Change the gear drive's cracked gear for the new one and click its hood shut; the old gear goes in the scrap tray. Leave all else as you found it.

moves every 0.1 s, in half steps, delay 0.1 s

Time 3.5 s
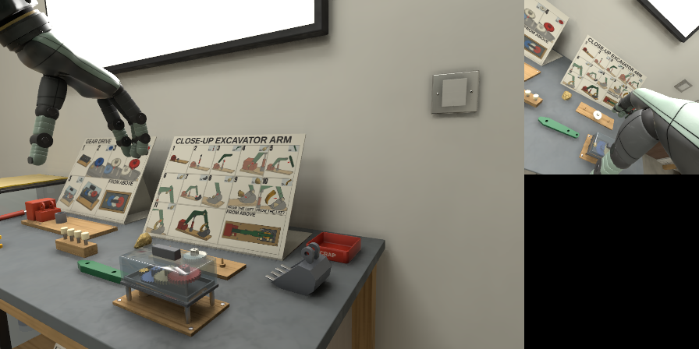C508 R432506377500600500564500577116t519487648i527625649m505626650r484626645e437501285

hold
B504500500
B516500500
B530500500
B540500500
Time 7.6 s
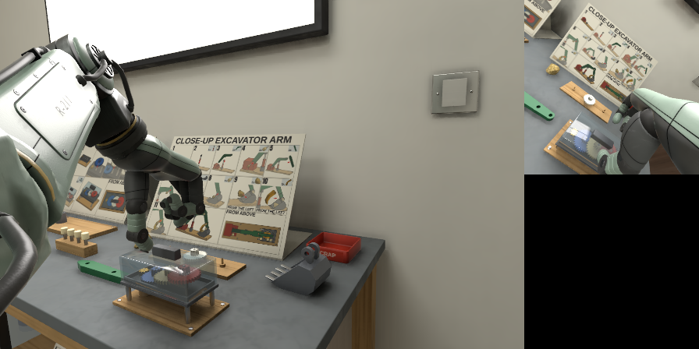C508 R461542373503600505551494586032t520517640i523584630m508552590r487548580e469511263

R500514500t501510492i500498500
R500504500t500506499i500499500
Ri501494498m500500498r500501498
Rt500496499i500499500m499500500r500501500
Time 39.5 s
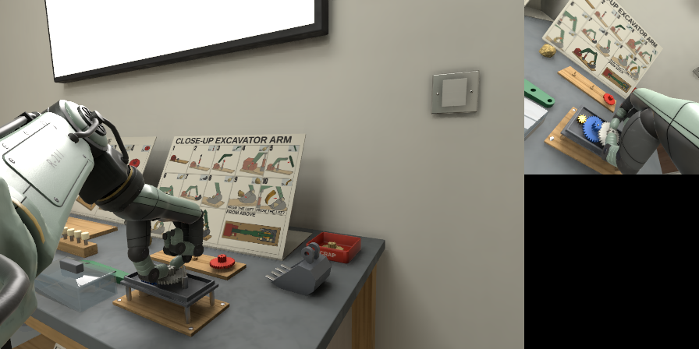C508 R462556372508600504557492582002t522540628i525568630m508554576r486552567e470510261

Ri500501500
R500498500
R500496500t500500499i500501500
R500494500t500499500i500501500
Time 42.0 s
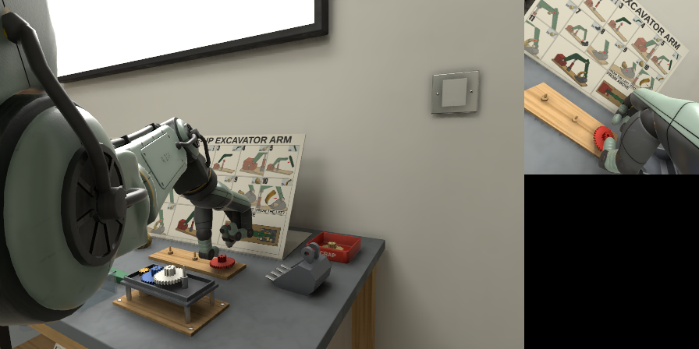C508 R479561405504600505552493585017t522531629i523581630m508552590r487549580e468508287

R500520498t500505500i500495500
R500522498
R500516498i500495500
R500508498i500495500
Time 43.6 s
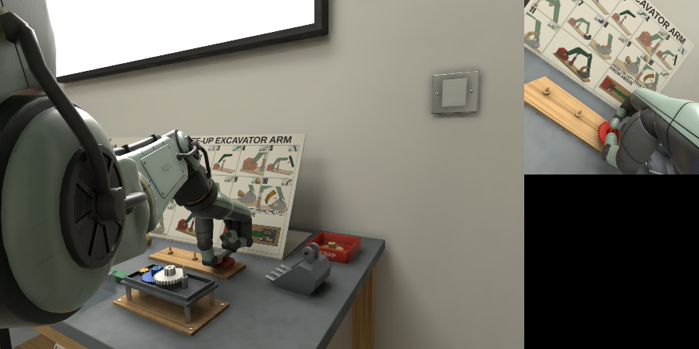C508 R479565404504600505552493585001t522540628i525568630m508553585r487549575e468508287

R500488500m500500496r500501497
R500472498m500500496r500501497
R498446494
R497426486500498500500m500500497r500501497
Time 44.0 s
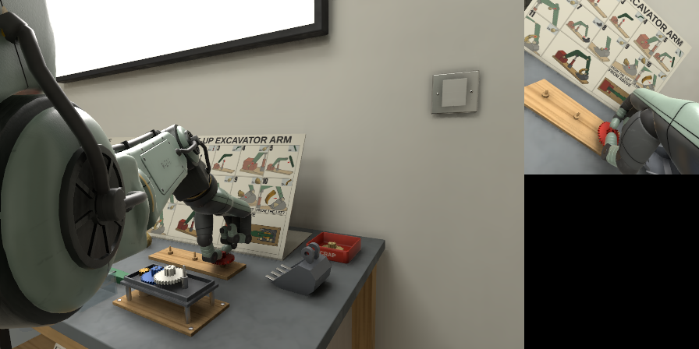C508 R479562404504600506552493585001t522540628i525568630m508553580r487550571e468508287

R490422465
R485432443498498502500m500501498r500501498
R480454423496496502500
R475478410496496502500
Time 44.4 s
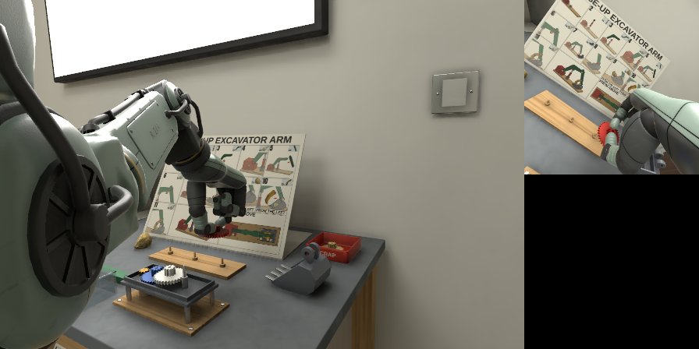C508 R477546397503600506551493586001t522540628i525568630m508553577r487551568e468509281

R473492406496496504500
R475500408494496504500
R481510421494496502500
R485518439496496502500
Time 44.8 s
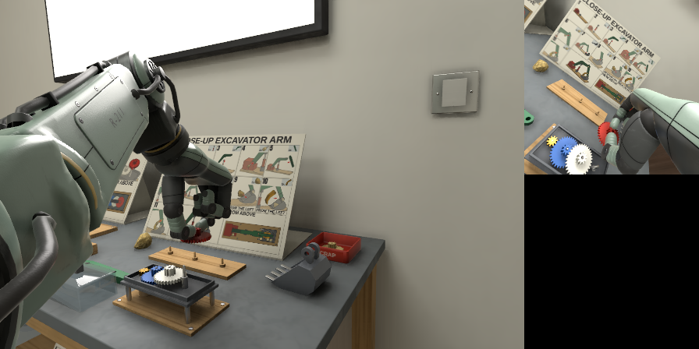C508 R471543376501600504549496587002t522540628i525568630m508554576r487551568e469511264

R490524465
R495524486
R498516496
R500506500
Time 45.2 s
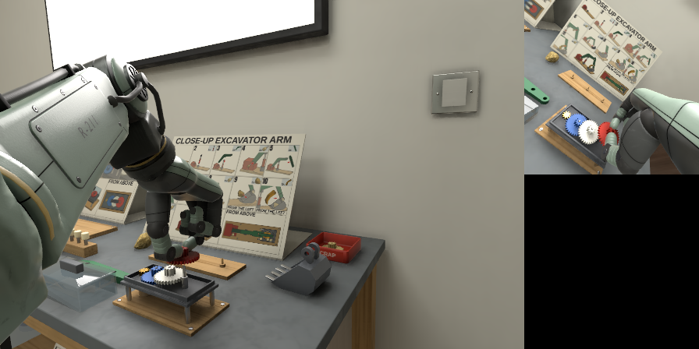C508 R469548368501600502547498588002t522540628i525568630m508554576r487551568e470510255

hold
hold
hold
hold
R500502500504498496500
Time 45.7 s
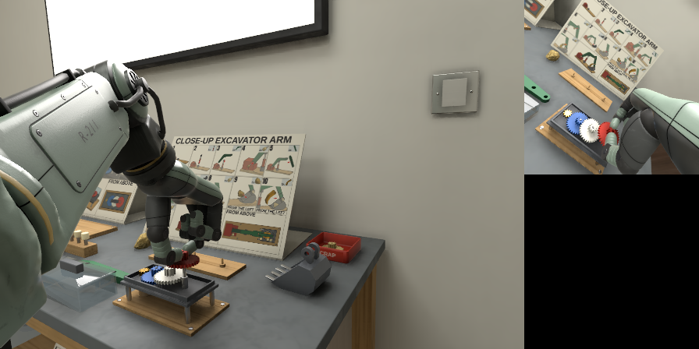C508 R469548368501600502547498588002t522540628i525568630m508554576r487551568e470510255

R500502500506498494500
R500502498506498492500
R498504500
R500508500
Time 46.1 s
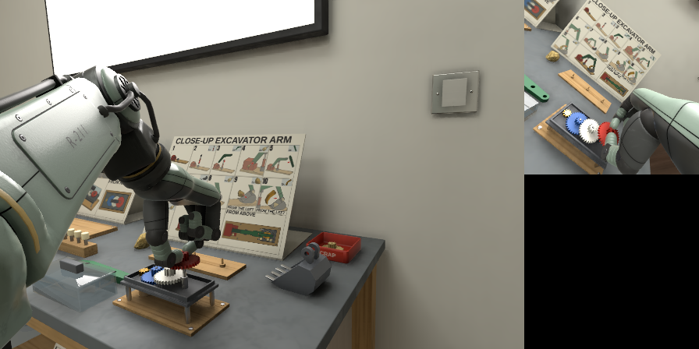C508 R469549368505600506546493589002t522540628i525568630m508554576r487551568e471510252

R500510502
R500510500
R500508500
R500510498
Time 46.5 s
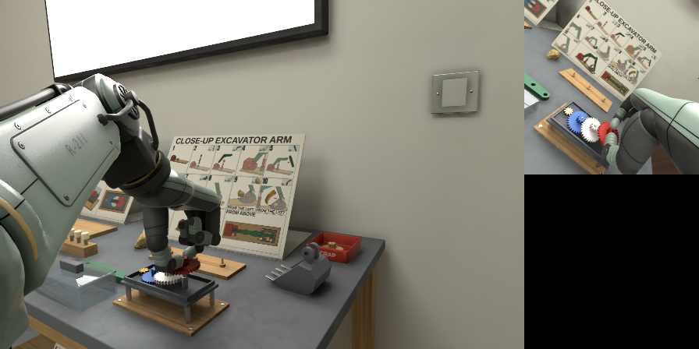C508 R469551368505600506546492589002t522540628i525568630m508554576r487551568e471510252

R500510498
R500510500
R500510500
R500508500
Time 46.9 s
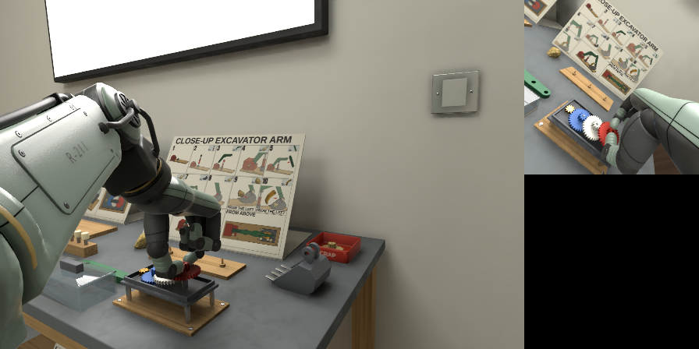C508 R469553368505600506546493589002t522540628i525568630m508554576r487551568e471510252

R500506500
hold
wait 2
Rt500503499i501496498
R500498500t500499500i500499500
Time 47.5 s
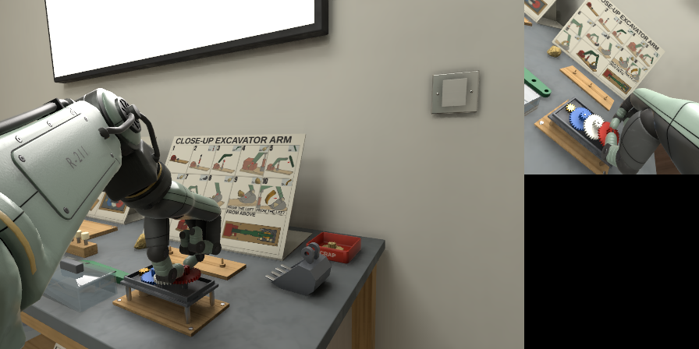C508 R469554368505600506546492589002t522540628i525568630m508554576r487551568e471510251

Ri500501500
R500496500
Rt500499500i500501500
R500496500i500501500
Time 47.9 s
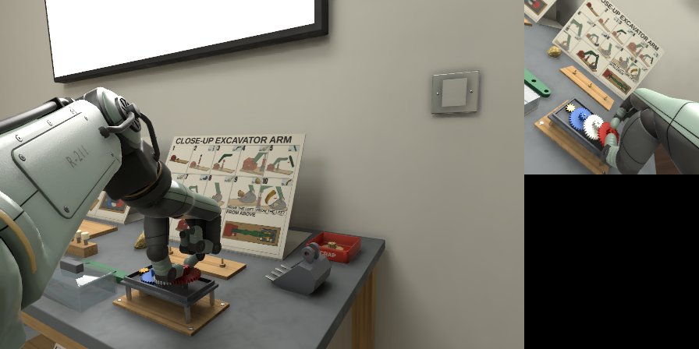C508 R469554368505600506546492589004t522539628i524569631m508554576r487551568e471510251

R500486500t500495500i499505500m500500501r500500501
R498470500t500492502i498511499m500499506r500498505
R490448503t500493500m500500507r500499506
R478434507t500497500i499506500m500500507r500499507
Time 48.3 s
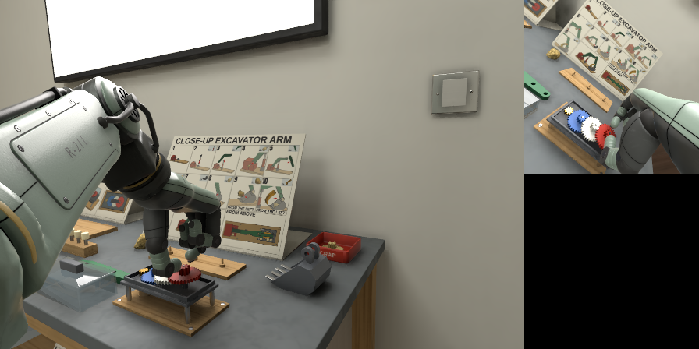C508 R469550368505600506546492589012t522534629i524575631m508553578r487550570e471510252

R453442515t500500499m500500507r500499506
R430460526t500501500m500499506r500499505
R414480531500502500500
R406494533500502502500
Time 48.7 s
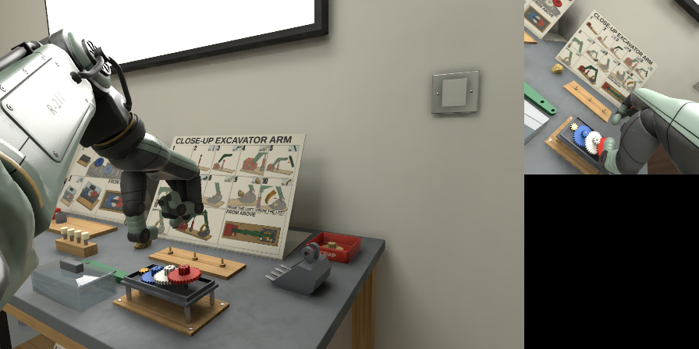C508 R459538371505600506546492589017t522531628i523581630m508553588r487548578e470510260

R404498533r500500501
R406498533498500502500
R406500533498502502500
R408504531500502504500
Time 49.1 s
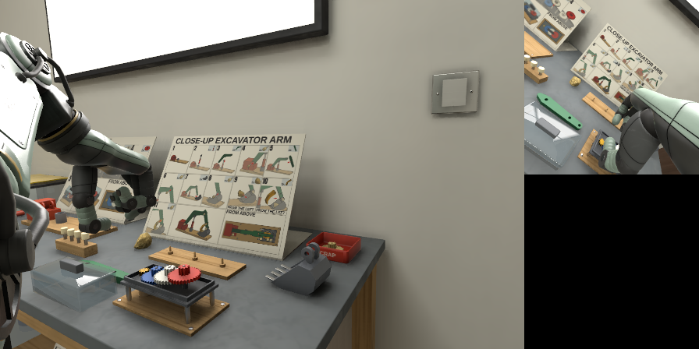C508 R438537378505600506547492588016t522532629i523581630m508552589r487548580e464510274

R414516529
R424534526500500502500
R447556517
R473568508
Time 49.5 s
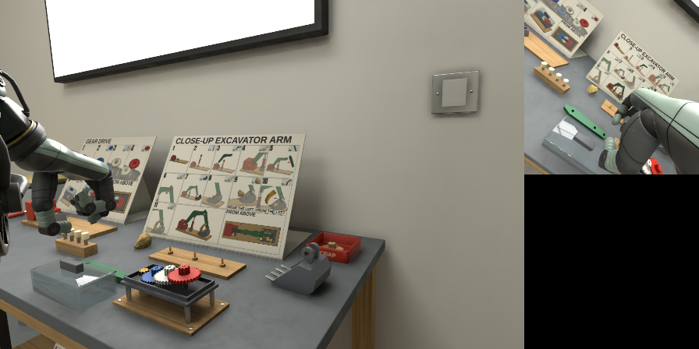C508 R419541385504600505548493587016t522532629i523581630m508552589r487548580e454507285

R492558504
R500536500
R502518498
hold
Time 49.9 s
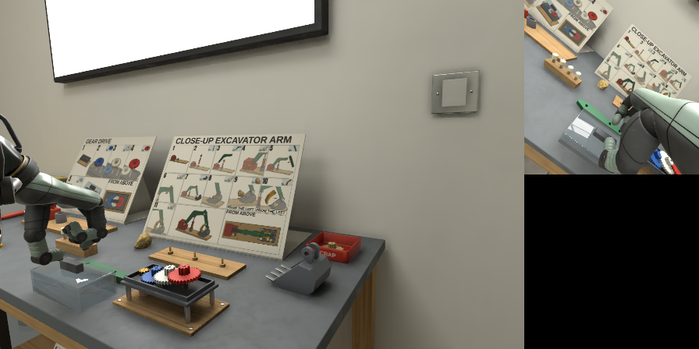C508 R415553386504600505548494587016t522532629i523581630m508552589r487548580e453507285

hold
R502500500
hold
hold
R500510498500502500500t500502500i500498500
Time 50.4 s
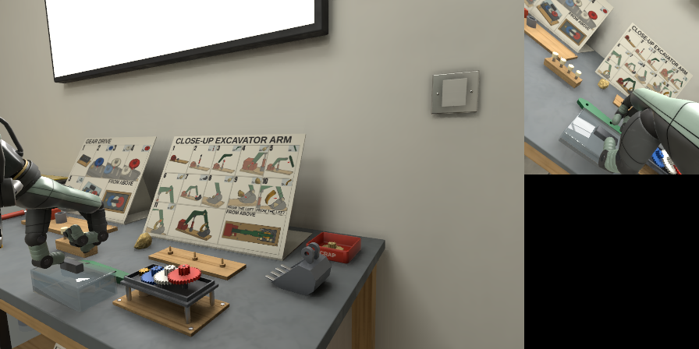C508 R415554386503600506548493587016t522532629i523581630m508552589r487548580e454507285

R500520498500504500500t500505500i500495500
R498520498500504500500
R498516500i501495500
Ri501495500
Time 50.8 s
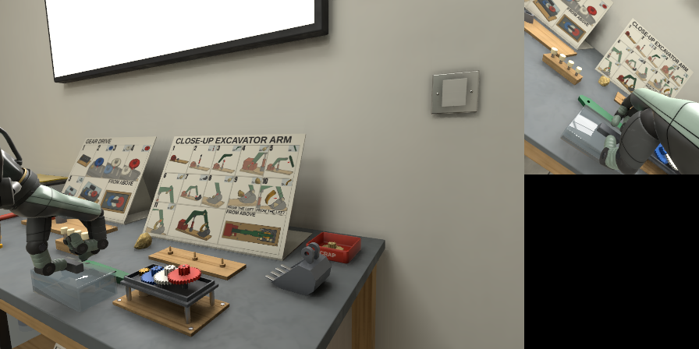C508 R415558386504600505550494586010t522536629i523577631m508552589r487548580e453507285

Rt500501500i501495500
Rt500502500i500495500
Rt500503500i500495500
Rt500503500i500495500
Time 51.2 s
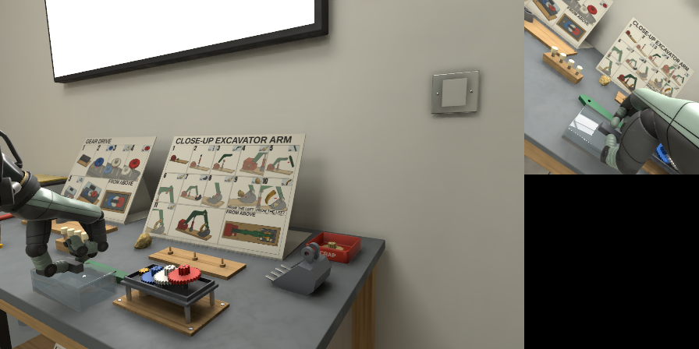C508 R415558386503600506550493586005t522538629i524570631m508552589r487548580e453507285

Rt500498500i501495500
Rt500502498i500498498r500500499
Rt501505497i501496496m500500497r500500497
Rt501509496i501494496m500500496r500500496
R500500500r500500496
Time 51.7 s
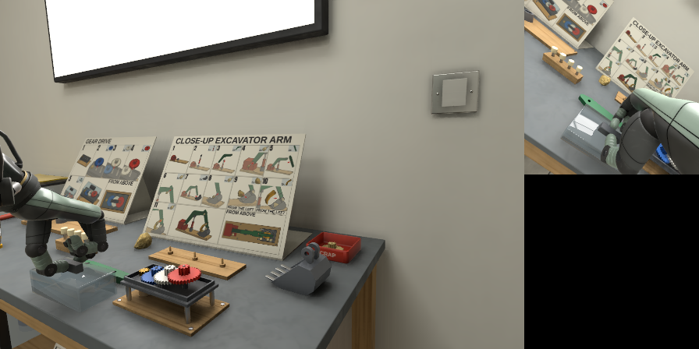C508 R415559386503600505550494586003t522538628i525568630m508552589r487548579e453507285

Rt501508498i501493497m500500496r500500497
Rm500500496r500500497
R500498500t501508497m500500496r500500497
R500486500m500500496r500501497
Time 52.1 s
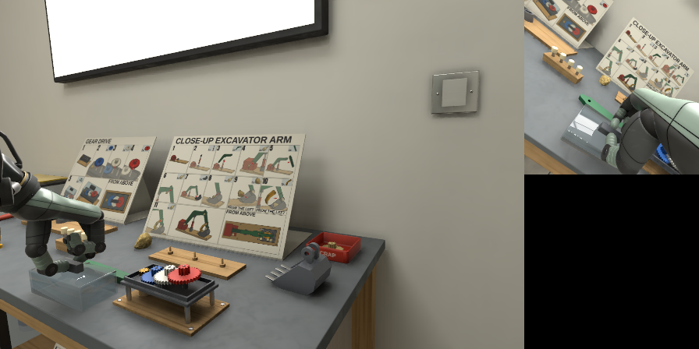C508 R415559386503600506550493586002t522539628i525568630m508552583r487548574e453507285

R500468500m500500496r500501497
R500440500
R504418498500502500500m500501497r500501497
R520408495
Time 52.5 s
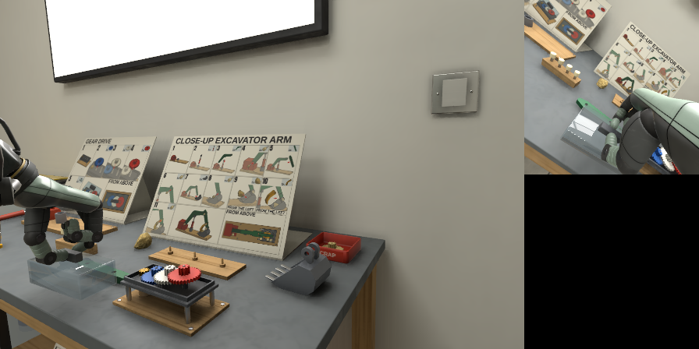C508 R415551386503600506550493586002t522540628i525568631m508552578r487549570e453507285

R541414490
R569440482498502500500m500501499r500502499
R589466477496504500500
R600486474496504498500
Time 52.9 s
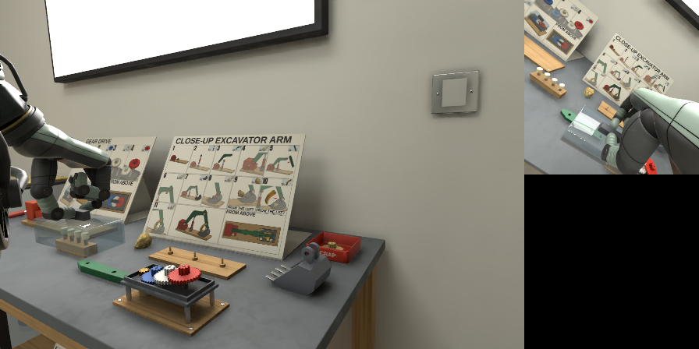C508 R424534383503600506551494586002t522540628i525568631m508554576r487551568e455508284

R602496474496504498500
R602500474496506500500
R598502474
R585510477498504498500
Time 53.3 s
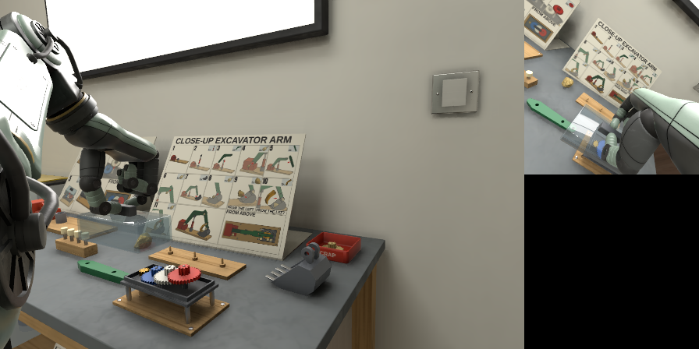C508 R446532378503600503554496584003t522540628i525568631m508554576r487552567e464510276

R571520480
R543540488498502498500
R516556495
R502548500
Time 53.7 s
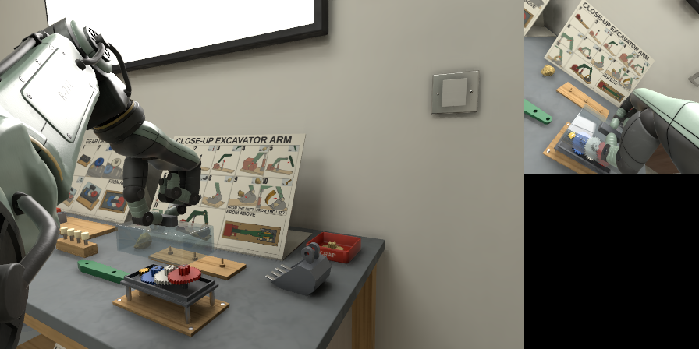C508 R462537373503600501556497583003t522540628i525568631m508554576r487552567e468511267

R500530500
R500514500
hold
hold
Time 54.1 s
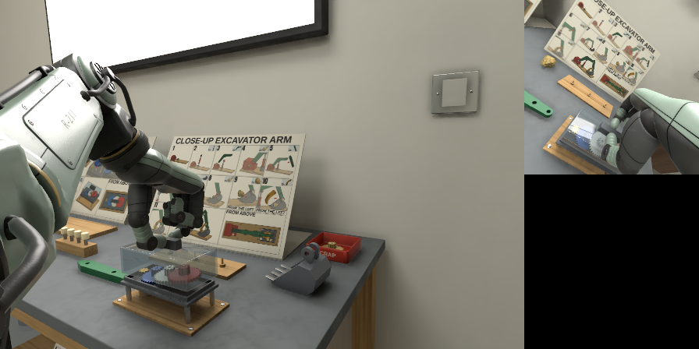C508 R462545373504600501556497583003t522540628i525568631m508554576r487552567e469511265

hold
hold
R502500502496500506500
R504504504489500511500
R504504504491500510500
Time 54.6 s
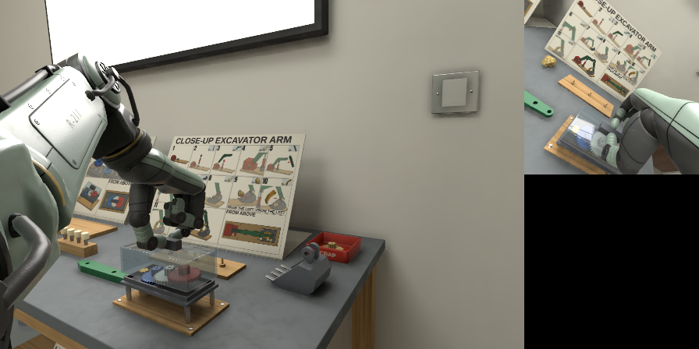C508 R462545373501600499556501583003t522540628i524568631m508554576r487552567e469511266

R502502502
R500504500
R498506498
R498504496
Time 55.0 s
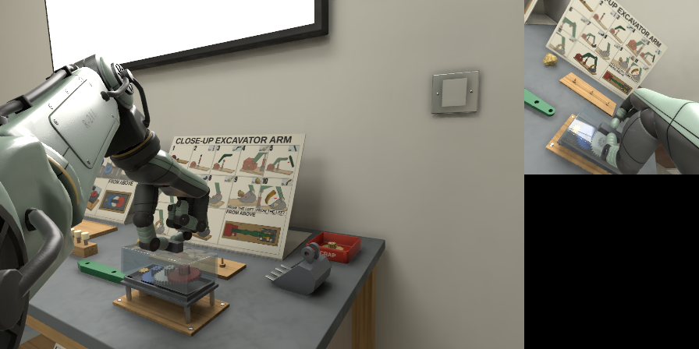C508 R462546374498600496556505583003t522540628i524568631m508554576r487552567e468511268

R496502494
R496502494504500496500
R496502494508500494500
R496504494508500496500
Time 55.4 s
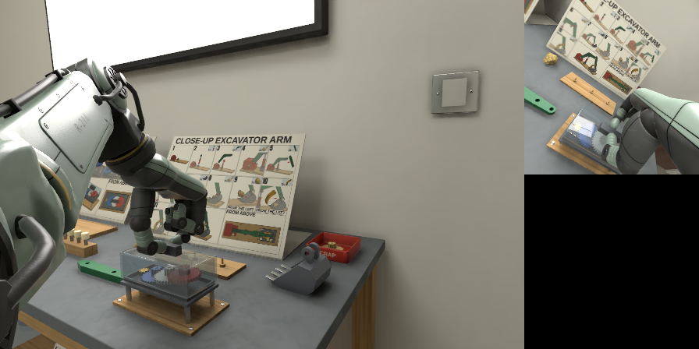C508 R462547373500600498556502583003t522539628i524568631m508554576r487552567e468511266

R498506496506500498500
R500508500
R500508502
R500506500
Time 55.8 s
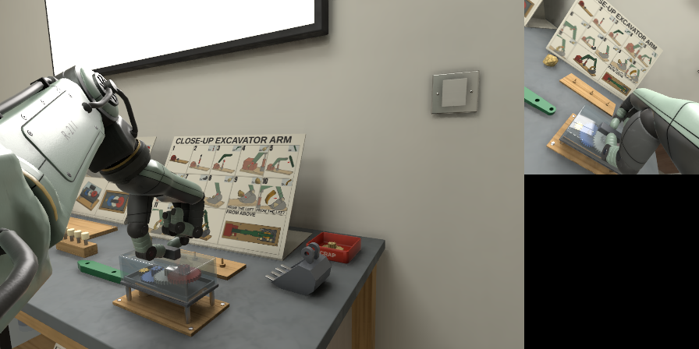C508 R461548373501600502556498583003t522539628i525568630m508554576r487552567e469511263

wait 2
R500500500
R500496500
R500496500
hold
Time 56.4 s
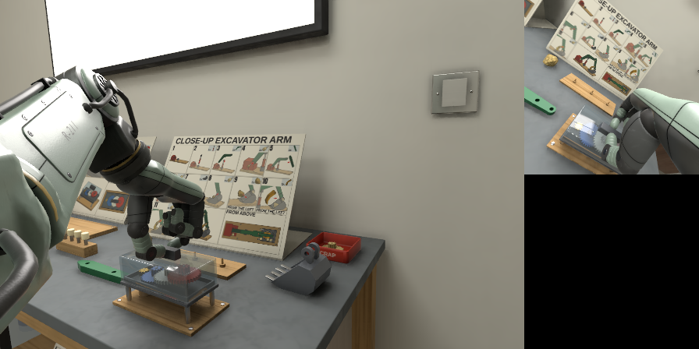C508 R461548373501600502556498583003t522539628i524568631m508554576r487552567e469511263

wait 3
R500498500t501504499i501496498
Rt500501500i500499500
Rt500499500i500501500
R500498500
R500498500t500499499i500501499
R500494500t500499499i500501499
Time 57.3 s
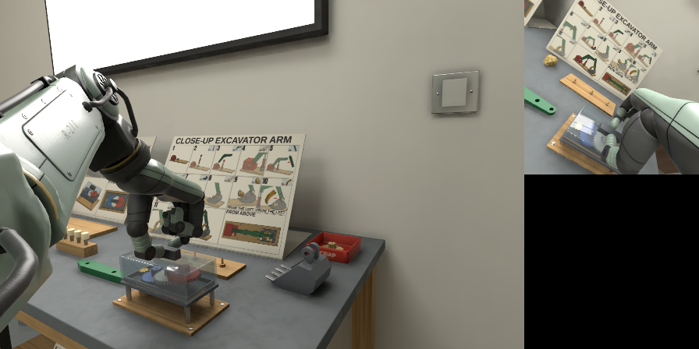C508 R461548373501600502556498583005t522538629i524569631m508554576r487552567e469511263

R500484500t500495501i499506500m500500501r500500501
R500470500t501492500i499510500m500499506r500498505
R500444498i499510500m500499507r500499506
R500420498t500498500m500500507r500499506
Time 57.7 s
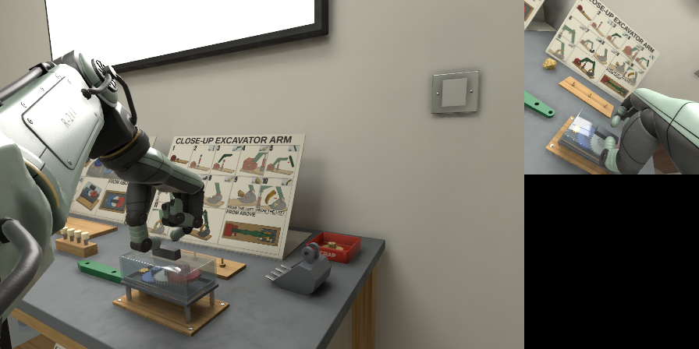C508 R461543373501600502556498583015t522531629i523577630m508553579r487551571e469511264

R500412496t500501500m500500507r500499506
R500414494m500499506r500498505
R500436494t500501500m500499504r500498504
R498460496m500500502
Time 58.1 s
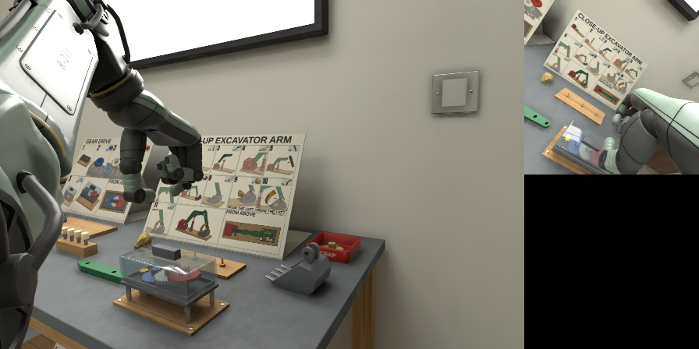C508 R461524372501600503556497583017t522531628i523581630m508552588r487549578e467510270

R500482496
R500494500
hold
hold
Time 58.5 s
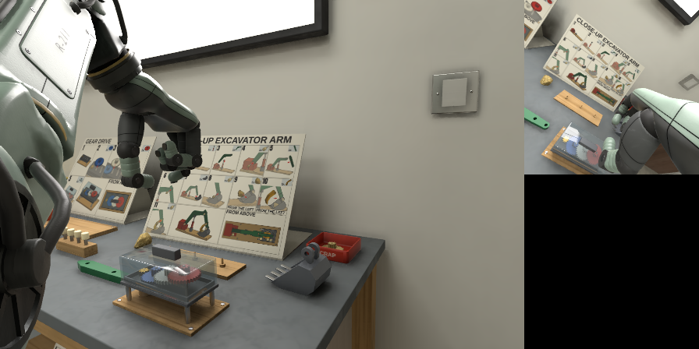C508 R461521371501600502556498583017t522531629i523581630m508553589r487548579e467510272

hold
hold
hold
hold
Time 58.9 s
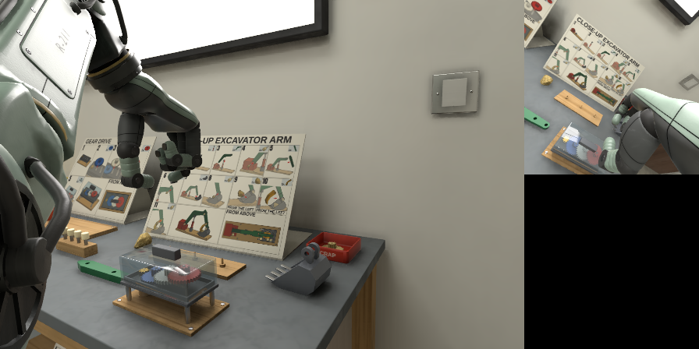C508 R461521371501600502556498583017t522531629i523581630m508553589r487548579e467510273

hold
hold
hold
hold
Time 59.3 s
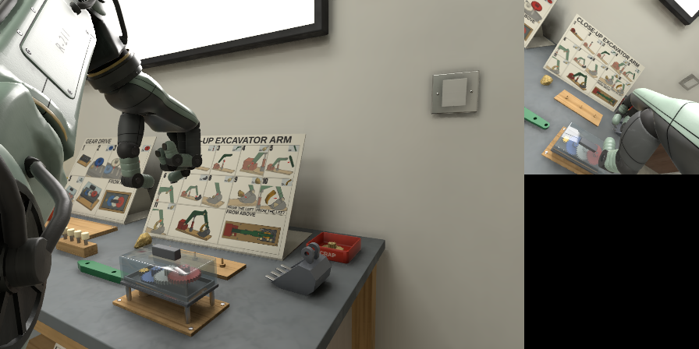C508 R461521371501600502556498583017t522531629i523581630m508553589r487548579e467510273

done
